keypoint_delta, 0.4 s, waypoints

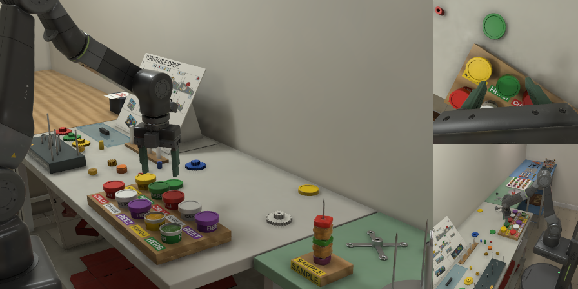R -157 536 1442, 2 100 6, 95 0 -32, 74. Base. Camera 629, -1 31 95, 100 2 0

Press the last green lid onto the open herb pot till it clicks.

R516495586496500492496500491
